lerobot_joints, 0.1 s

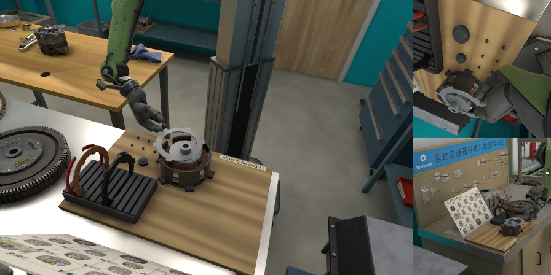R joints -58 43 57 61 -153, 68 -459 113, 92 38 4, 3 3 -100, 15, tips 16 33 124, 23 64 126, 7 61 126, -10 40 66. Torso joints 881. Base. Camera 653 -704 617, -61 44 -66, 53 84 7
{"j1.pos": -58.4, "j2.pos": 42.9, "j3.pos": 57.3, "j4.pos": 60.9, "j5.pos": -153.2, "grip.pos": 15, "thumb_x.pos": 15.6, "thumb_y.pos": 32.9, "thumb_z.pos": 124.0, "index_x.pos": 22.8, "index_y.pos": 63.9, "index_z.pos": 126.0, "middle_x.pos": 6.6, "middle_y.pos": 61.3, "middle_z.pos": 125.5, "ring_x.pos": -10.1, "ring_y.pos": 39.9, "ring_z.pos": 65.7, "t1.pos": 880.8, "forward.pos": 0.0, "left.pos": 0.0, "turn_left.pos": 0.0}

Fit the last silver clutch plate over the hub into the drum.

{"j1.pos": -58.3, "j2.pos": 42.9, "j3.pos": 57.2, "j4.pos": 61.0, "j5.pos": -153.2, "grip.pos": 14, "thumb_x.pos": 15.4, "thumb_y.pos": 33.6, "thumb_z.pos": 124.2, "index_x.pos": 23.8, "index_y.pos": 61.9, "index_z.pos": 125.0, "middle_x.pos": 6.6, "middle_y.pos": 61.2, "middle_z.pos": 125.6, "ring_x.pos": -10.1, "ring_y.pos": 39.8, "ring_z.pos": 66.1, "t1.pos": 880.8, "forward.pos": 0.1, "left.pos": 0.0, "turn_left.pos": 0.0}
